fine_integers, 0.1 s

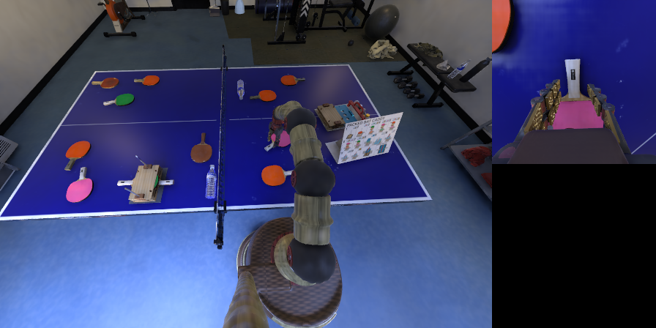R 778 -45 56, -2 2 -100, 81 59 -1, 56. Base. Head -3 60. Camera 50 187 1038, 49 -2 -87, -5 -100 0
77825,-4536,5572,-14054,-27762,-144,5630,0,0,0,-497,10519

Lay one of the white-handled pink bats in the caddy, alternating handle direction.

77793,-4501,5104,-14093,-27831,-191,5630,17,-7,-1,-499,10521
